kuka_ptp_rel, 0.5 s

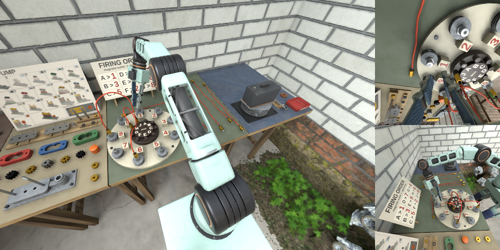R joints -3 59 2 43 21 95 56, 622 146 107, -30 37 -88, -80 -61 1, 24. Torso joints 308. Base. Camera -8 105 591, 60 -25 -76, -38 -92 0

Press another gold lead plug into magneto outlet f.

PTP_REL {A1 5.10, A2 10.47, A3 5.73, A4 -6.93, A5 14.36, A6 -4.11, A7 12.49}
